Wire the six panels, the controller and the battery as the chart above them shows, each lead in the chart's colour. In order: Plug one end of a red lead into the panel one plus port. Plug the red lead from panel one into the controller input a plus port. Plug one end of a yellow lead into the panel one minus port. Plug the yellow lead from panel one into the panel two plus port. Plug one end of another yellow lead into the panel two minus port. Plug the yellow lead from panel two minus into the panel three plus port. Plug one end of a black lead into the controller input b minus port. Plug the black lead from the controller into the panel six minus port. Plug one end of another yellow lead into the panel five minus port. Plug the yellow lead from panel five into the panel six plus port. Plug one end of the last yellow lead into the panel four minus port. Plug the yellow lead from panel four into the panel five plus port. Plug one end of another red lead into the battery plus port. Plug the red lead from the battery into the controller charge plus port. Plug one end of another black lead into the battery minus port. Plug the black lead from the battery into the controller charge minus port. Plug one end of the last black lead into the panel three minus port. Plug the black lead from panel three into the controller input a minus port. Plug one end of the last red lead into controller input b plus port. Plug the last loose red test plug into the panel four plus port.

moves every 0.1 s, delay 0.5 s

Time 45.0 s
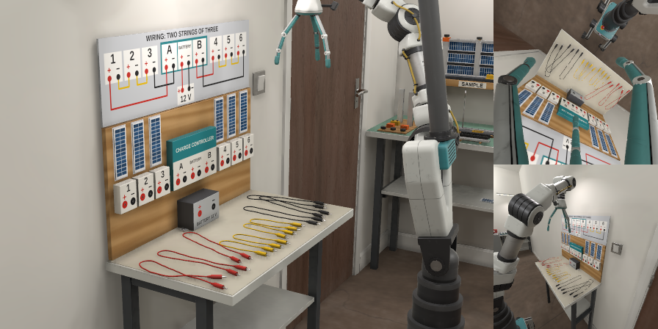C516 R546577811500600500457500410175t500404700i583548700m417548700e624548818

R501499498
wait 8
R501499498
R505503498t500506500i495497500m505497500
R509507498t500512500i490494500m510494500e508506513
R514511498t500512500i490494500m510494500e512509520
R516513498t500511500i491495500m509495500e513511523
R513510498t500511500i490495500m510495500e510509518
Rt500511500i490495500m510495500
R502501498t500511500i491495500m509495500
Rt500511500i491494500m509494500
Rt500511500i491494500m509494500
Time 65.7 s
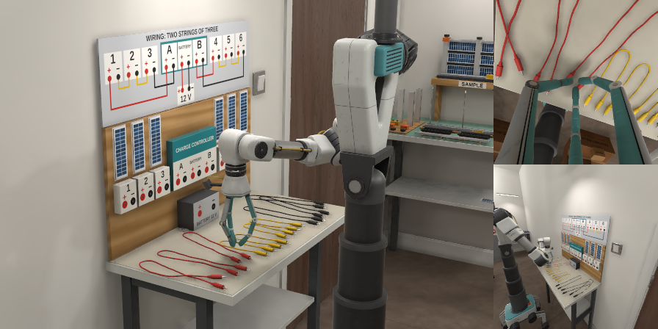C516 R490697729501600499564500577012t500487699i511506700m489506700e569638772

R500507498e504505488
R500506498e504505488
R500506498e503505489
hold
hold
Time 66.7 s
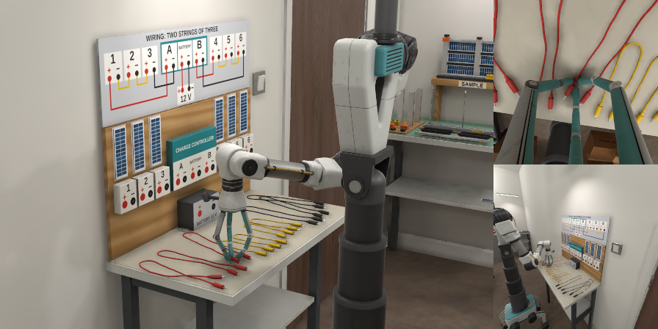C516 R487707728500600500576500565013t500487699i511506700m489507699e574649752

Ri496497500
Ri495497500
Ri499499500
Rt500505498i495497497m506496497
Rt500509497i490494495m511493496
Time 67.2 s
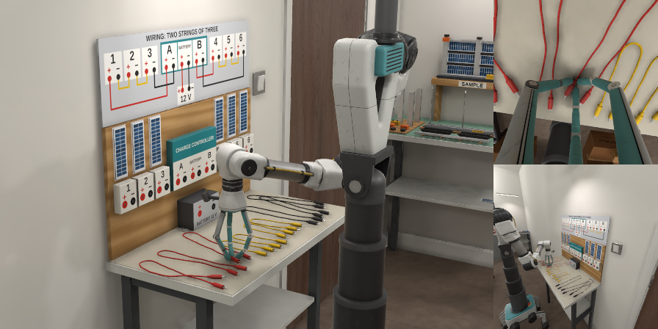C516 R487707728500600500576500565011t500487699i508505700m489507699e575649750

Rm510494496
Rm508494497
R500499499m507495497
R500497499
R500496499
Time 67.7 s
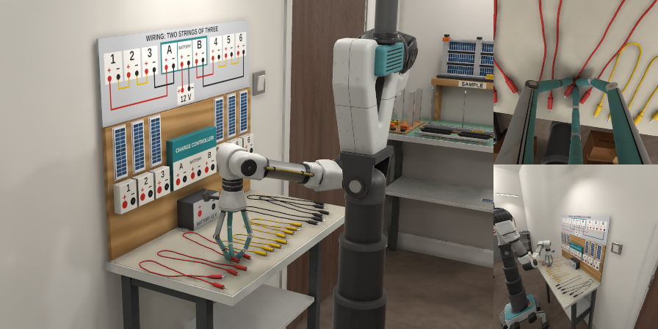C516 R487706728500600500576500565009t500487699i506503700m489506699e575649750

R500493499
R500490499
R500486498
R500481498
R498476496500499500500
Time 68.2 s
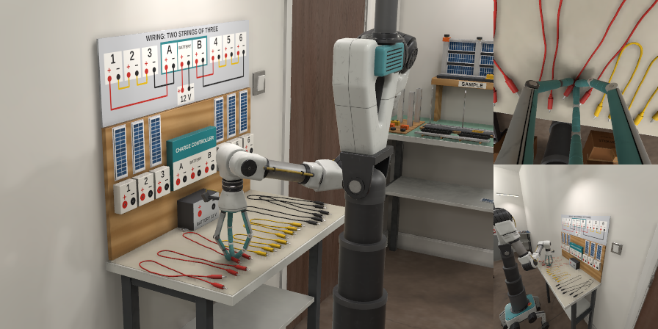C516 R488706728500600500576500565004t500488699i503503698m493506698e575649750

R496471493500496499500e486497502
R491466490500488499500e479493506
R488463489500478499500e473489512
R483460489500469499500e465481524
R481461489500463499500e459472534
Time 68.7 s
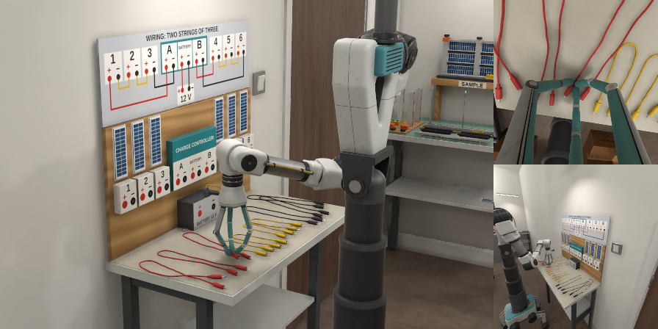C516 R487702728499600500576500565004t500488699i503503698m493506698e574649750

R478462490500459499500e457467536
R477465490499457499500e456461537
R476469490499457498500e455453540
R476472492499457498500e454443544
R476475493500457498500e454436542
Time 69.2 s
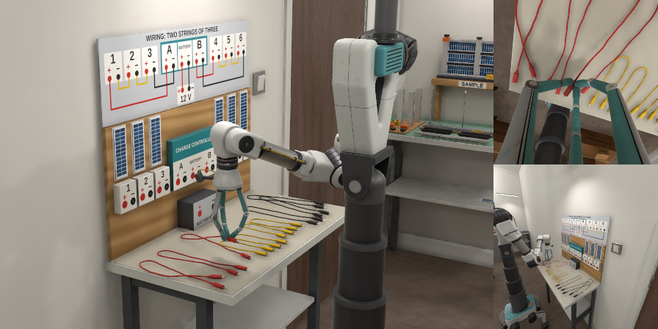C516 R483688725500600500560500580004t500488699i503503698m493505698e565646753

R476477494500457498500e456431536
R476478494500457498500e459429528
R476480495500457498500e464436517
R475482495500457498500e470450506
R475484495500457498500e476465497
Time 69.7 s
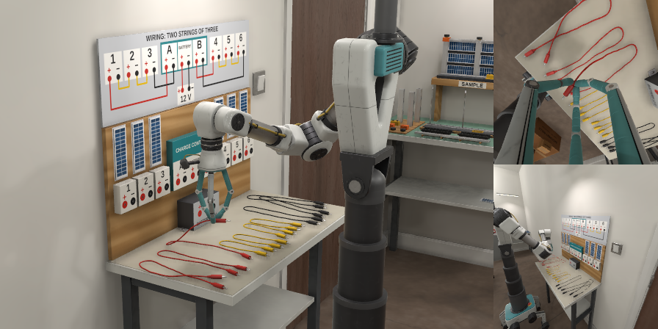C516 R473674721502600501502499600004t500488699i503503698m493505698e545628769

R474485494500457499500e479473492
R474486495500457499500
R474488495501457500500
R474489497501457500500
R474491497502456500500
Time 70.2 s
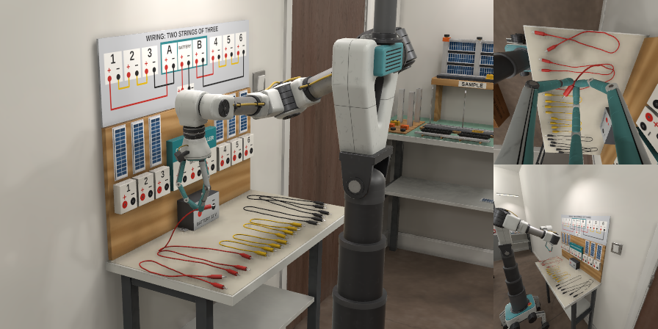C516 R463665719504600504441499581004t500488699i503503698m493505698e527600779

R475493498502456500500
R475495498502456501500
R474497499502456501500e489484491
R474498500502456501500e490484492
R473501501502456501500e492492491
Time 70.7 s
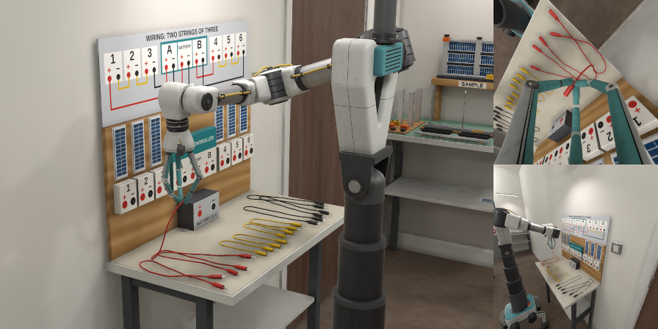C516 R451660718502600506404500529004t500488699i503503698m493505698e518590775

R473504501501457501500e494498491
R473508503501458501500
R474512505501462501500
R475515505501468502500
R479517505501480502500
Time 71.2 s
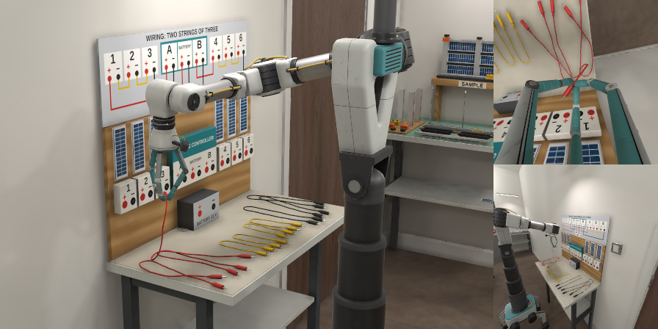C516 R440658718497600509406500465004t500488699i503503698m493505698e513583770

R484517505500490501500
R491512503
R496506501
hold
hold
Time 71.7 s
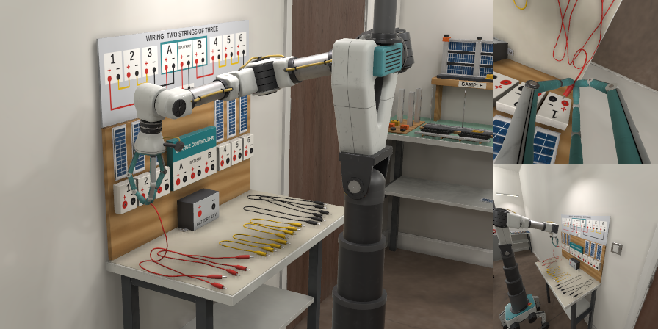C516 R428662720491599506442500419004t500488699i503503698m493506698e511582766

hold
R499501500501498501500
R497503501502495501500
R496502502
R495501502501497500500
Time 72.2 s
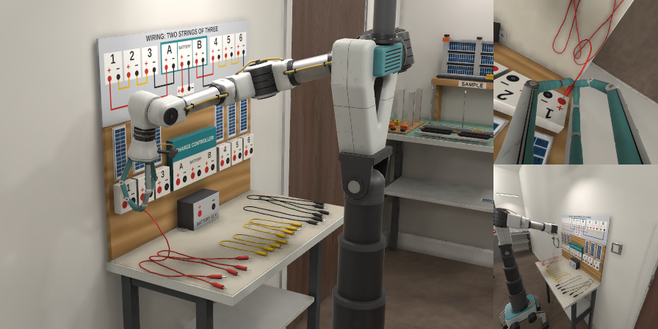C516 R423667721490599505449499414004t500488699i503503698m493506698e510584763

R495499502
R496499501
R496499501
R497499500
hold
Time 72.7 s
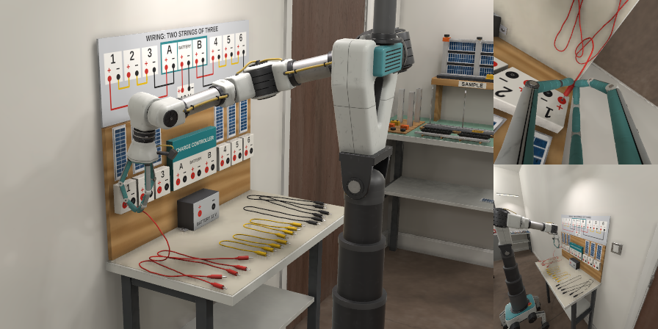C516 R422668722489599506453500412004t500488699i503503698m493506698e510584763

hold
hold
R499497501503500505500
R500495501505500509500
R500494501506500512500
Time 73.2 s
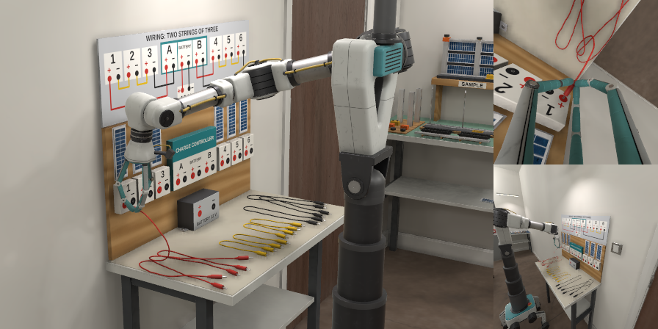C516 R420669723489599506453500412004t500488699i503503698m493505698e509584762

R498494501506500512500
R496496502505500509500
R494497503504500506500
Rt500506498i494495497m504496498
hold
hold
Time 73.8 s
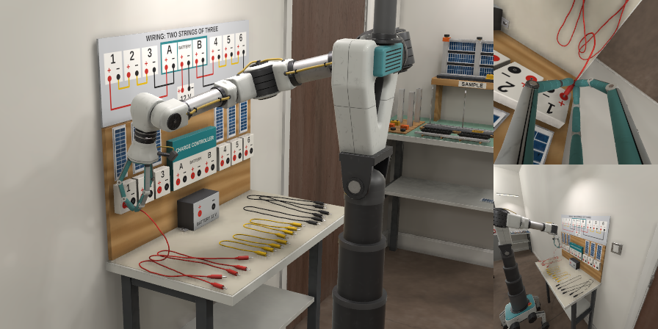C516 R420668723482598510453500412003t500488699i503503698m494505698e511585765

hold
R499498500
R502498498e501497503
R503499498501500502500t500505499i497497498m502498499
R503500498502500505500t500502500i503501500m498500501
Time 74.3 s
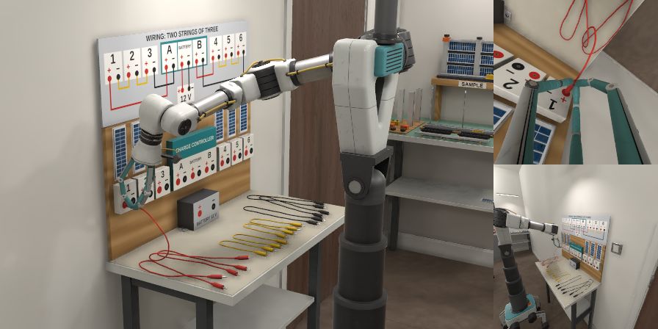C516 R419667724474595514453501412003t500488699i504503698m494505698e512585767

R503500497505500509500t500500501i507503501m496501502
R504501497508500515500i507503501
R506503496513501522500i507502501m497501501
R508505496516501529500i503501501
R509507494518502533500i500500501
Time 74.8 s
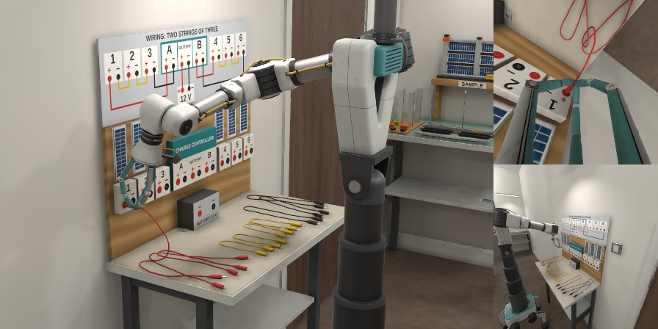C516 R420667724473595515453501412003t500488699i503503698m494505698e512585767

R508507495519502535500i499500500e509531491
R507508494519502535500e506533482
R506509495520501535500e504535475
R505510495520501535500
R504509496520501535500e512548463
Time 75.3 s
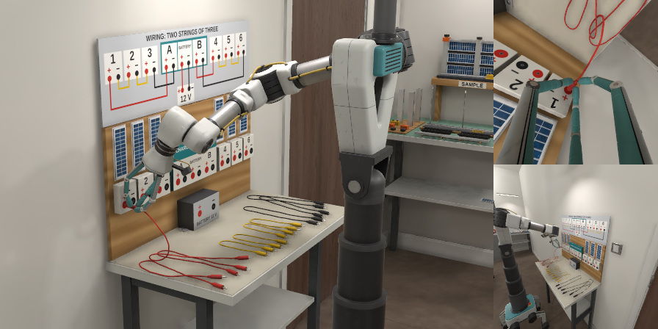C516 R420667724452583528452501412012t500488700i512507699m490506700e515589770

R503507496517501530500e517548465
R503505497514501523500e518542470
R501502498509500514500e514527481
R500501500t500503500i498498500m503498500
Rt500506500i496497500m505497500
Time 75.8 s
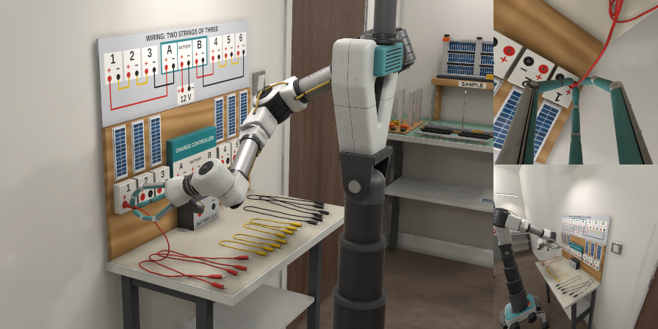C516 R421668725421539547449501414012t500488700i511506699m489507700e518604763

hold
Rt500501500i501500500m505497500
Rt500505498i494496498m506496498
Rt500508496i490494495m509494495
Rt500509497i488494496
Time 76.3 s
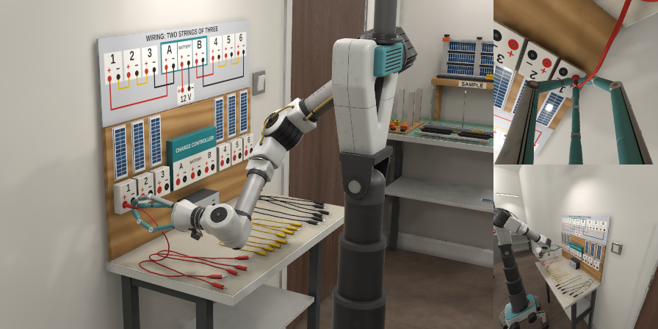C516 R421668725415503552448500415011t500489700i510506699m490506700e524619751

R499498499i489494496m508495496
R498498500m507496498
R497497501i490493496
R496497502
R494498504m507497498
R493498506
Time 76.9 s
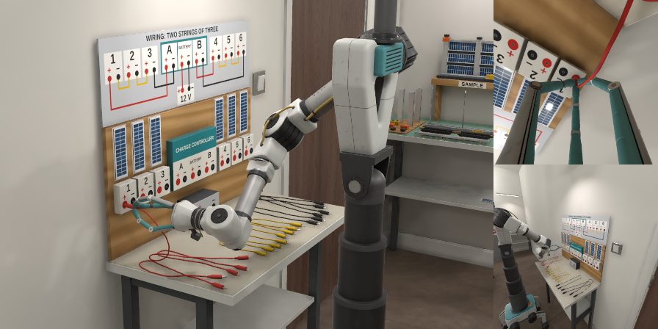C516 R421668725415503552448500415003t500493699i508505699m495503699e525619751

R492499507
R490499509i490492496
R489499510
R488499512i490494496m507495497
R488499512
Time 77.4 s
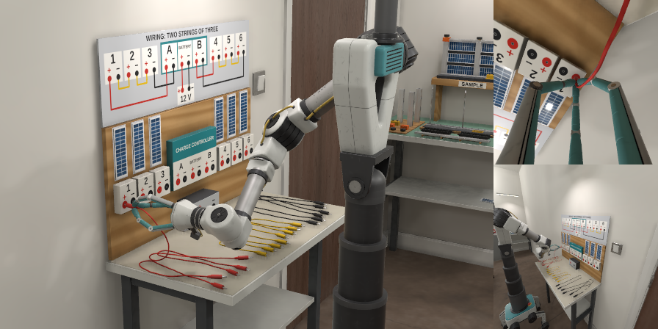C516 R421668725415503552448500414002t500493699i508505699m495503699e524619752

R489499512
R488499512
hold
hold
R494500505
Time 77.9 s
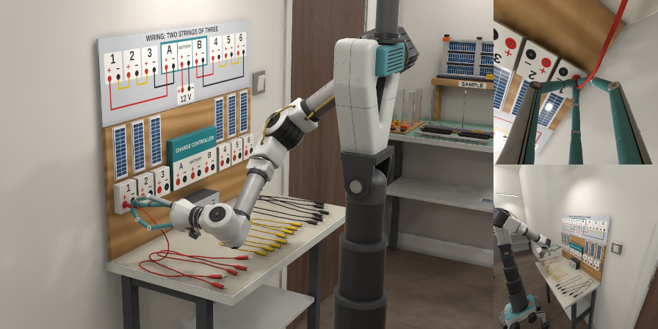C516 R419668725414503551449500414002t500493699i508505699m495504698e524619752

R498500499
R500501497
R502500496t500505498i493495498m506496498
R504500496t500502499i498499499m502499499
R505500496t500500499i501501500m500501500
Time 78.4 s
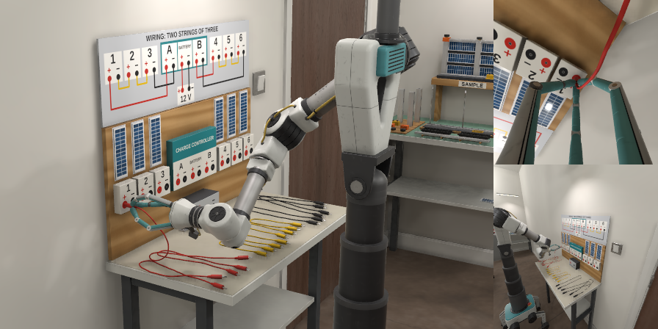C516 R419668726414503551449500414002t500494699i508506699m495504698e524619752

R506499495t500499500i501501500m499501500
R508497494499500499500t500498500i502501500m499501500
R510491493496500493500t500498500i503501499m498501499
R513485493491501485500t500494500i505503500m495503500
R519478494485501475500t500494500i504502500m495503500e502480538
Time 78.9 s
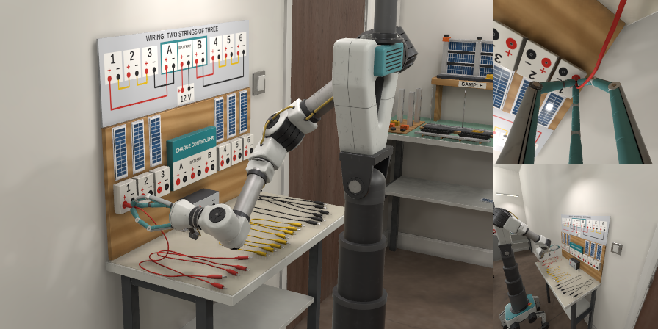C516 R420668725415503552448500415004t500493699i508506699m493504699e525620751

R526475494480501468500t500495501i502500501m496502501e504477542
R531475496478500464500m497501501e506477541
R534479497477502463500e506482532
R533485499476510466500t500499500e502491514
R531491499477519469500
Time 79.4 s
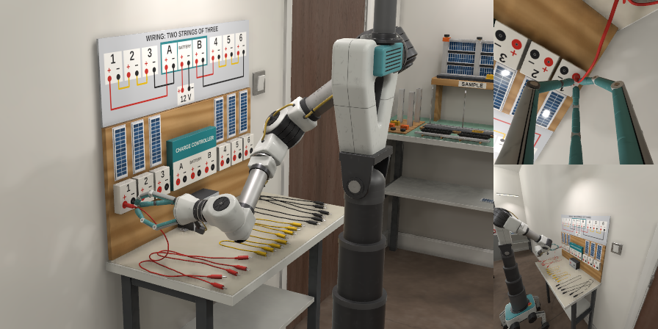C516 R425666723417521552447500415016t500487699i513509699m489507699e525617758

R529496500477526473500
R529500502476529475500e499510487
R529503506475531478500e501502500
R530505509474532481500e504491516
R530507511473533484500e510485530
